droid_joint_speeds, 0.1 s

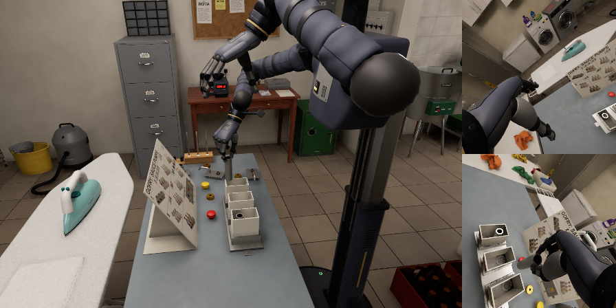R joints 61 49 -88 125 39 -56 43, 425 -80 271, 0 0 -100, 73 68 0, 11, tips 15 29 124, 16 66 125, 7 45 63, -10 42 56, -22 41 51. L joints 111 60 -73 125 85 -97 64, 442 218 611, 0 0 -100, -100 0 0, 96, tips 15 12 123, 21 -106 124, 4 -106 125, -13 -107 122, -28 -104 102. Torso joints 933. Base. Camera 514 927 807, -9 -88 -46, -99 11 -2

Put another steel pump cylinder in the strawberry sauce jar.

[-0.22, -0.42, -0.10, -0.17, -0.33, -0.07, 0.07, 1.00, 0.000, 0.000, 0.000, 0.000, 0.000, 0.000, 0.000, 0.000, 0.000, 0.000, 0.000, 0.000, 0.000, 0.000, 0.000, 0.00, -0.02, 0.00, 0.00, 0.00, -0.01, 0.01, 0.00, 0.000, 0.000, 0.000, 0.000, 0.000, 0.000, 0.000, 0.000, 0.000, 0.000, 0.000, 0.000, 0.000, 0.000, 0.000, 0.000, 0.000, 0.000, 0.00]
